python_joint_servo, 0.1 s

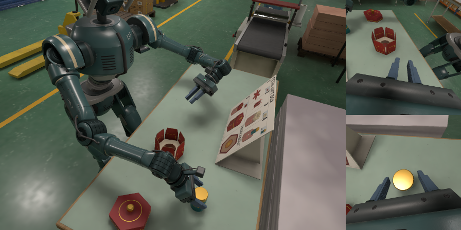R joints 56 15 -24 50 -128 66 -34, 711 -174 71, 50 44 -74, 65 -76 -1, 74. L joints 50 48 -43 96 -63 87 -67, 427 142 165, -25 -78 -58, -95 30 0, 22. Torso joints 361. Base. Camera 864 -609 771, -44 63 -63, 78 62 8
right.servo_j([0.983, 0.260, -0.427, 0.881, -2.229, 1.155, -0.601])
right.gripper.move(0.074)
left.servo_j([0.877, 0.837, -0.751, 1.680, -1.100, 1.514, -1.177])
left.gripper.move(0.022)
torso.move(0.361)
base.move(0.000, 0.000, 0.000)

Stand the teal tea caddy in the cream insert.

right.gripper.move(0.046)
